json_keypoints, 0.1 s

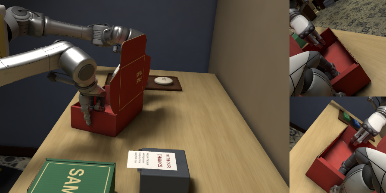R 621 -125 41, 1 -2 -100, -2 100 -2, 3, tips 17 41 134, 22 61 133, 5 59 132, -11 47 60. L 631 112 41, 1 2 -100, 7 100 2, 12, tips 16 -36 134, 25 -65 135, 7 -65 135, -11 -47 59. Base. Camera 1029 -963 473, -25 90 -35, 96 29 6
{"right": {"points": [620.1, -122.3, 161.1, 621.4, -136.6, 41.4, 621.0, -113.6, 40.8], "thumb": [16.9, 40.8, 134.3], "index": [21.8, 60.5, 133.4], "middle": [4.8, 59.5, 132.3], "ring": [-11.4, 47.4, 60.0]}, "left": {"points": [628.9, 109.3, 160.6, 631.8, 127.8, 41.0, 629.6, 95.4, 40.4], "thumb": [16.2, -36.4, 133.8], "index": [25.1, -65.4, 134.9], "middle": [7.2, -64.7, 135.0], "ring": [-11.4, -46.7, 59.2]}, "base": [0.0, 0.0, 0.000]}

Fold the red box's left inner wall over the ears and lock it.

{"right": {"points": [621.9, -125.4, 158.7, 622.1, -137.7, 38.9, 621.9, -117.7, 38.5], "thumb": [15.9, 75.9, 116.3], "index": [21.4, 40.0, 123.6], "middle": [5.3, 41.8, 122.5], "ring": [-11.3, 46.8, 60.4]}, "left": {"points": [629.4, 108.1, 162.0, 630.9, 123.6, 42.6, 629.7, 103.6, 41.7], "thumb": [17.8, -57.4, 126.4], "index": [23.6, -53.9, 131.0], "middle": [6.2, -52.2, 129.5], "ring": [-11.3, -46.0, 61.0]}, "base": [0.0, 0.1, 0.000]}
